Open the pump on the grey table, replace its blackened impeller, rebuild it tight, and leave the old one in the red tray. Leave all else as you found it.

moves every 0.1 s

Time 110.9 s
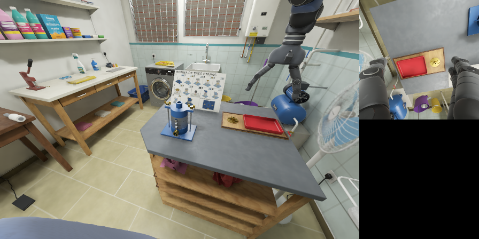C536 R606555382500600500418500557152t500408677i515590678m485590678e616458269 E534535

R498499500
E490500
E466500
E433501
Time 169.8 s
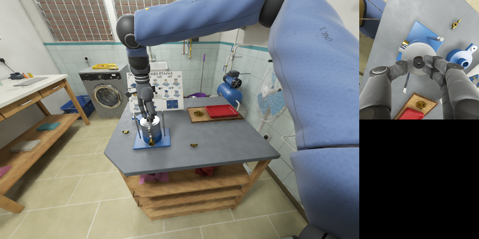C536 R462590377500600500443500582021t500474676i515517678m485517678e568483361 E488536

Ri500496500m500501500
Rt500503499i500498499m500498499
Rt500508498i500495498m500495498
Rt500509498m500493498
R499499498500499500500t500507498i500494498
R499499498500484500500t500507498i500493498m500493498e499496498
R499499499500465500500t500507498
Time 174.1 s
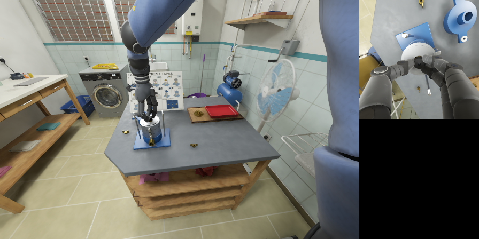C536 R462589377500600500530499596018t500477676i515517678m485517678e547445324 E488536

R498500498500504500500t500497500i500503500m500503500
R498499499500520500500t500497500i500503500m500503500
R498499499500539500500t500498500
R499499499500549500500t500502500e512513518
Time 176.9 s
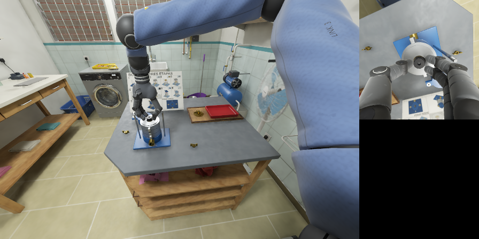C536 R462589377500600500407500536028t500474677i515525678m485525678e568481359 E488536

R499499498500548500500e502512508
R499500499500544500500
R499498499500527500500
hold
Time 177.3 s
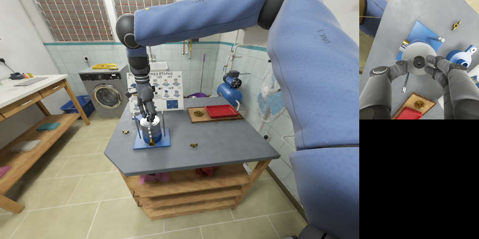C536 R462589377500600500443500582028t500474677i515525678m485525678e568485361 E488536

R499499498500501500500
hold
hold
Rt500505500i500496500m500496500
Ri500495500m500495500
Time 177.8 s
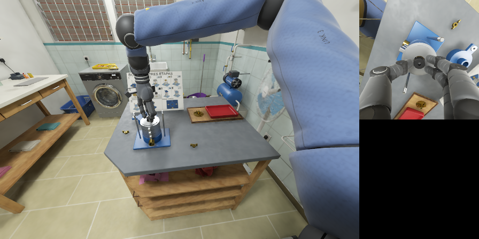C536 R462589377500600500443500582027t500475677i515524678m485524678e568485362 E488536

Rt500505500i500495500m500495500
Rt500500499i500495500m500495500
Ri500495500m500495500
Ri500495500m500499500
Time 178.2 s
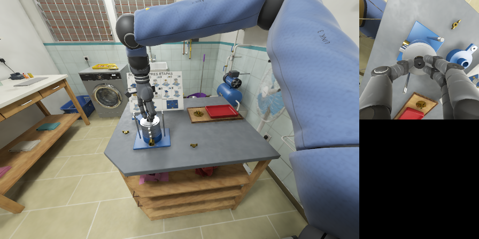C536 R462589377500600500443500582021t500476677i515519678m485519679e568485362 E488536

Rt500503499i500499499m500498499
Rt500509498i500497498m500495498
Rt500513496i500493497m500491497
Rt500510497i500494498m500493498
R499499499500497500500
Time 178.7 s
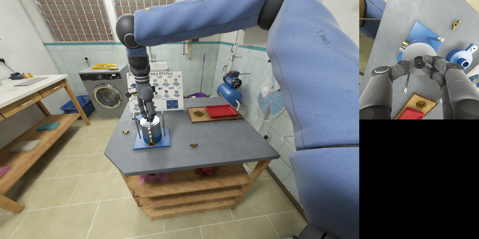C536 R462590377500600500443500582018t500477676i515517678m485518678e568485362 E488536

R499499500500480500500e500495497
R499499500500462500500
R499499500500454500500t500510497i500494498m500493498e499491494
R499499500500452500500t500511496i500493497m500492497
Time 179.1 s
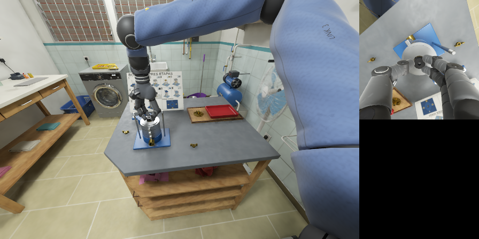C536 R462589377500600500409500540017t500478676i515517678m485517678e568482360 E488536

R499499500501452500500t500512496i500492497m500492497e498490493
R499499500501451500500
R499498499500451500500e497490493
R499499500500452500500
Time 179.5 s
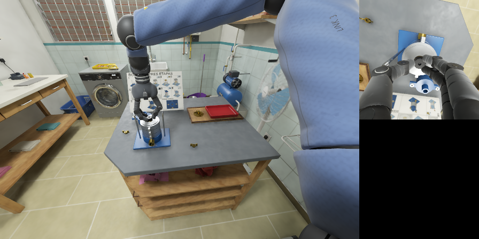C536 R462589377500600500405500469016t500478676i515517677m485517678e567477356 E488536

R499499499501452500500e497489492
R499499499501451500500
R498499499500451500500e495488491
R498499499500450500500
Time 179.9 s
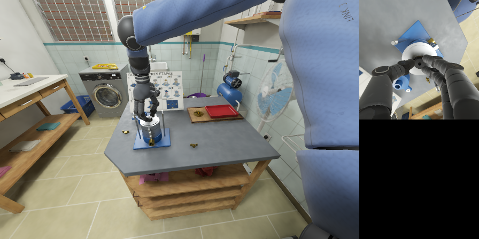C536 R462589377500600500450500413016t500478676i515517677m485517678e565471352 E488536

R499499499501450500500
R499499499501450500500e494488490
R499499499500450500500
R499499499500450500500
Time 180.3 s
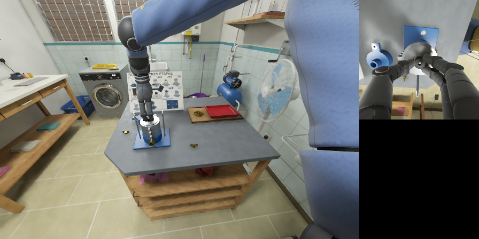C536 R462589378500600500523500403016t500478676i515517677m485517678e563466348 E488536

R499499499501450500500e493487489
R499499498501450500500
R499499498500450500500e491487487
R499499499500450500500
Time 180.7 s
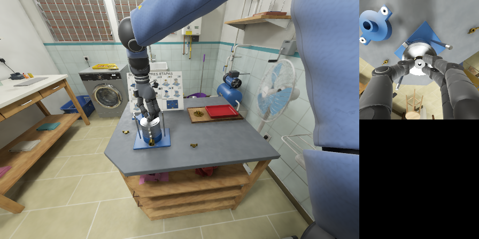C536 R462589377500600499584500445016t500479676i515518677m485517678e560460342 E488536

R499499499501450500500
R499499499501450500500
R499499499500451500500e490488487
R499499499500451500500
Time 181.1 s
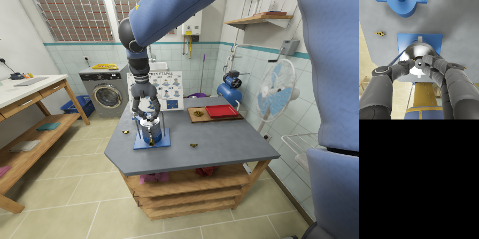C536 R462589377500600500599500517016t500478676i515517677m485517678e556454336 E488536

R499499499501450500500
R500499499500450500500e490489486
R500499499500450500500
R499499499500450500500
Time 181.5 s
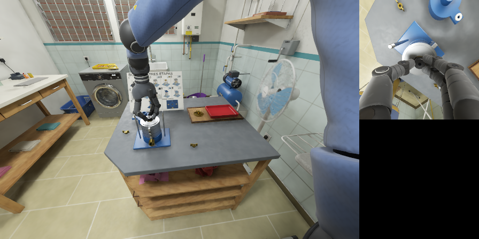C536 R462589377500600500560500580016t500478676i515517677m485517678e551449329 E488536

R499499499500453500500e488490486
R499500499500471500500
hold
hold
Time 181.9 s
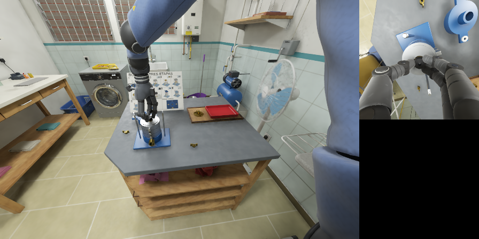C536 R462589377501600500529500596016t500478676i515517677m485517678e548446325 E488536

hold
Rt500506498i500495499m500496499e503504506
R499499500501502500500t500501500i500499500m500500501
Rt500498500i500502500m500502500e505505508
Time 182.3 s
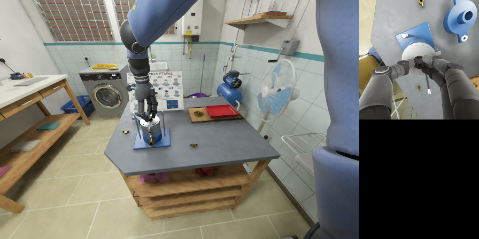C536 R462589377500600500530500595018t500477677i515517678m485517678e549446326 E488536

R498500499500506500500t500498500i500503500m500503500
R498500499500523500500t500497500i500504500m500504500
R499499499500540500500t500497500i500504500m500504500e509511514
R499499499500548500500t500498500i500504500m500504500
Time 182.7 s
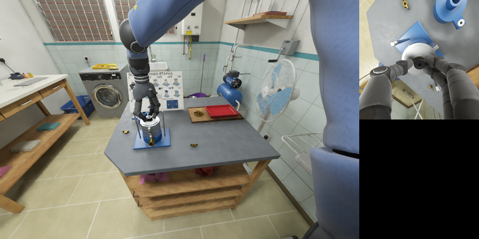C536 R462589377500600500566500575025t500474677i515522678m485522678e552449330 E488536

R499498499500550500500i500503500m500504500
R499499499500550500500e510513517
R499499499500549500500
R499499499500549500500i500501500
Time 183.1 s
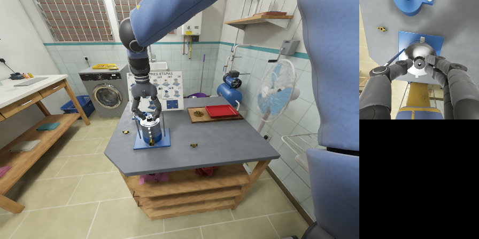C536 R462589377500600500600500510029t500473677i515524678m485525678e557455337 E488536

R499499499500549500500e508514515
R499499499500550500500
R499499499500550499500
R500499499500549499500e505515514
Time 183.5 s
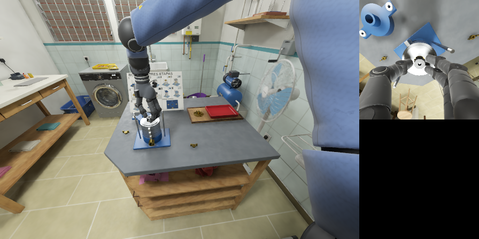C536 R462589377500600500579500439029t500473677i515525678m485525678e561461343 E488536

R499499499500549500500
R499499499500549500500e506514512
R500499499500549500500
R499499499500549500500
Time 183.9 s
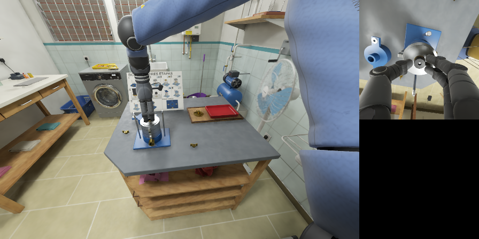C536 R462589377500600500517500401029t500473677i515525678m485525678e564466348 E488536

R500499499500550500500e504514512
R500499499500550499500
R499499498500549500500e502513511
R499499499500549500500
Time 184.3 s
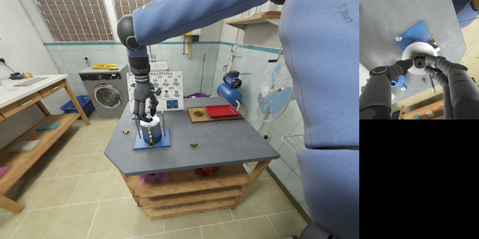C536 R462589377500600500446500416029t500473677i515525678m485525678e566472353 E488536

R500499499500550500500e503514510
R500499498500550500500
R500499498499549500500e503514510
R500499498499548500500
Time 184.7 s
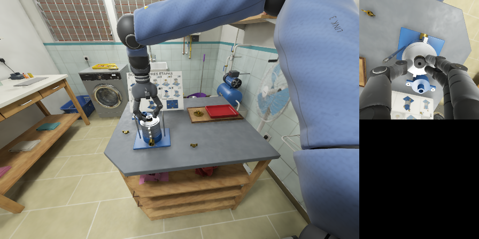C536 R462589377500600500403500476029t500473677i515525678m485525678e567478357 E488536

R499499498500548500500e502513509
R499499498500547500500
R499499499500547500500e501511507
R499499499500547500500
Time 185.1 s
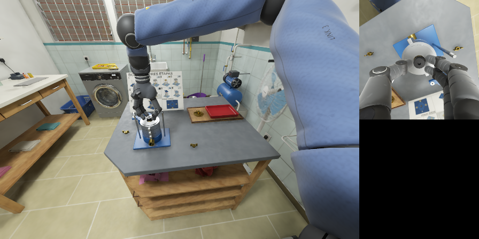C536 R462589377500600500407500537029t500473677i515525678m485525678e569482360 E488536

R499499498500547500500
R499499498500543500500e501511507
R499499499500526500500
hold
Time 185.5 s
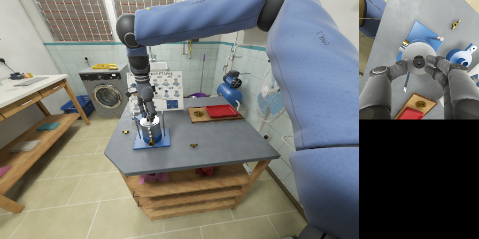C536 R462589377500600500444500583029t500473677i515525678m485525678e569486362 E488536

hold
Rt500501500m500499500
Rt500505500i500496500m500494500
hold
Rt500501500i500496500m500494500
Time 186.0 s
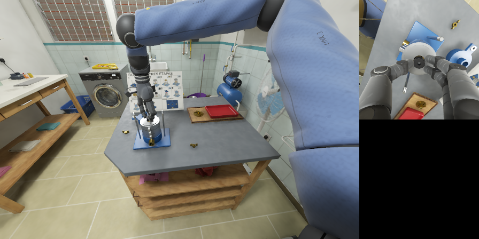C536 R462589377500600500443500582024t500475677i515522678m485521678e569486362 E488536

Rt500499499i500496500m500494499
Ri500496500m500494499
Ri500496501m500499500
Ri500496500
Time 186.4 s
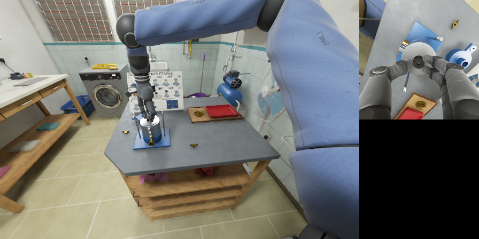C536 R462589377500600500443500582021t500474676i515518678m485517678e569486362 E488536

Ri500495500
Rt500502500i500498499m500497499
Rt500507498i500495498m500493498
Rt500509497i500493497m500492497
hold
R499499498500488500500i500492497m500492497
R499499498500468500500m500493498e499494496
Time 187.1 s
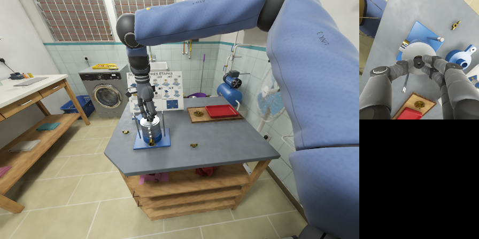C536 R462589377500600500438500578018t500476676i515517678m485516678e569486362 E488536

R500499499500456499500t500508497
R500499499500453499500t500510497i500491497m500491497
R500499499500452500500t500511497i500490497m500490497e499491494
R500499499500452500500i500490496
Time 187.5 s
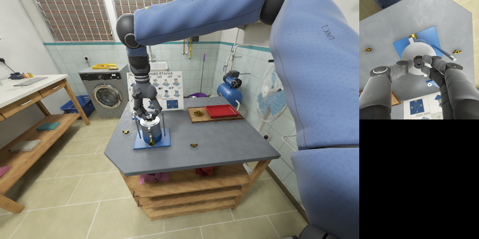C536 R462589377500600500402500521017t500476676i515516678m485515678e568481359 E488536

R500499499501452500500
R500499499501452500500t500511496i500489496m500490496e497489493
R500499499500453499500
R499499499500453499500
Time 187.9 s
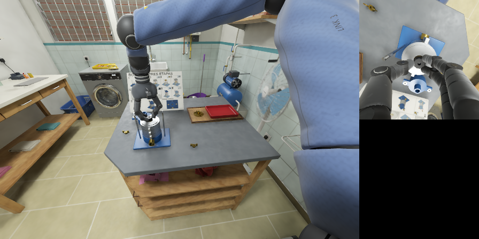C536 R462589377500600500413500451017t500477676i515517678m485515678e567476356 E488536

R499499499500452500500e497490492
R500499500501452500500
R500499500501451500500e496488491
R499499500500451500500
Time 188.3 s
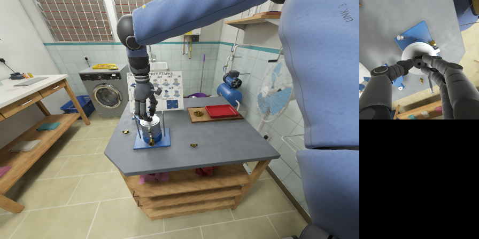C536 R462589377500600500468500405017t500477676i515517678m485515678e565471352 E488536

R499499500500450500500e494488491
R499499500501450500500
R499499500501451500500
R499499499501450500500e494488489
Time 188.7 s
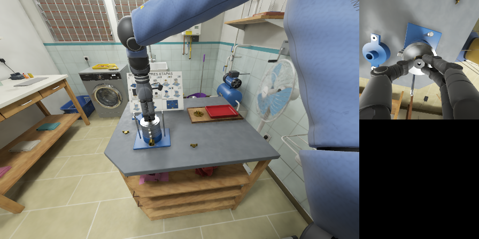C536 R462589377500600500532500405017t500477676i515516678m485515678e563466348 E488536

R499499499501450500500
R498499499501450500500e492488488
R498499500500450500500
R499499499500450500500e492488488
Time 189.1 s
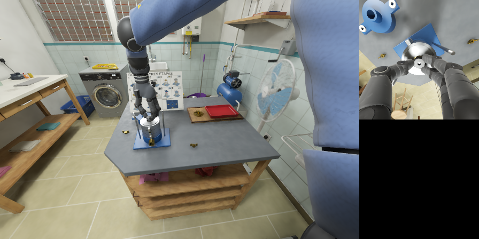C536 R462589377501600500592499462017t500477676i515516678m485515678e560459342 E488536

R499499499500451500500
R498499499501451500500e492488487
R499499499501450501500
R499499499500450501500e491488487
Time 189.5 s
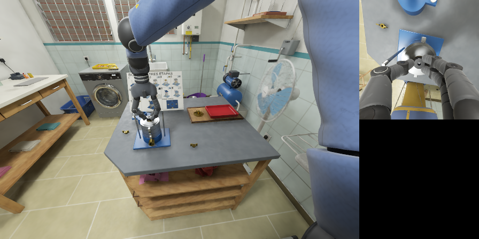C536 R462589377500600500594500535017t500477676i515516678m485515678e556454336 E488536

R499499499500450500500
R498500498500450500500
R498500498500450500500
R499499498500462500500
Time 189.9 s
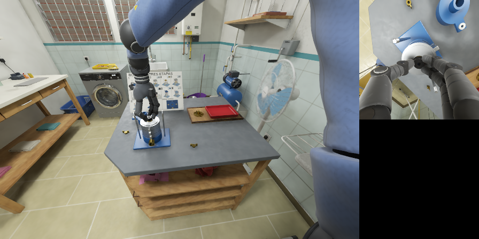C536 R462589377500600500544500590016t500477676i515516678m485515678e551448329 E488536

R499499498500482500500
R499500498500495500500
hold
hold
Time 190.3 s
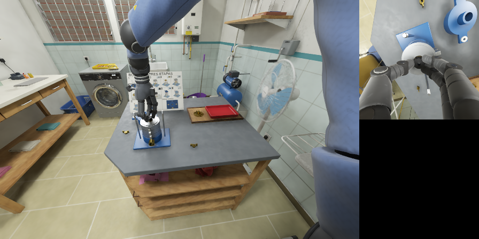C536 R462589377500600500528500596016t500477676i515516678m485515678e550447328 E488536

R498495498
R498490498e506503503
R499482498e512504505
R499476499
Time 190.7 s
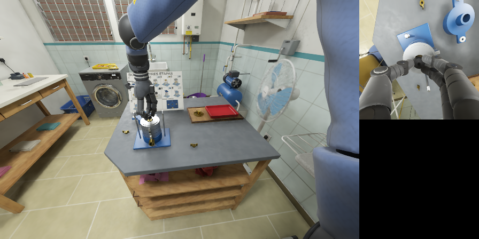C536 R462585377500600500528500596016t500477676i515516678m485515678e553447328 E488536

R499474499t500507498i500492497m500493498
R499475498e507498497
R499480499e509503504
R500488500t500508497e506504507
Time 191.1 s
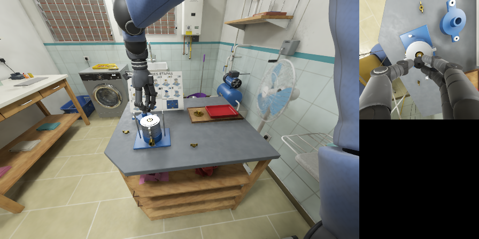C536 R462575377500600500529500596017t500476676i515516678m485515678e557446326 E488536

R499495499e502503505
hold
Rt500508498
hold
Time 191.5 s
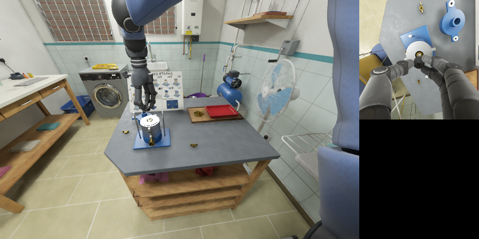C536 R462574377500600500529500596017t500476676i515516678m485515678e557447327 E488536

R500498499500501500500
R502498498500505500500
R506498496500511500500
R513499493500522500500
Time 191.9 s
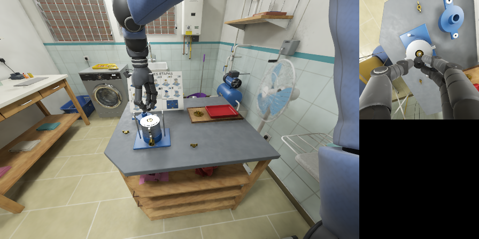C536 R463574376500600500537500593017t500476676i515516678m485515678e560447327 E488536

R518499491500532500500t500509497
R520498492500538500500t500510496i500492497m500492497
R518499492500542500500t500512496i500491497m500491497e523508507
R518499492500543500500i500490497
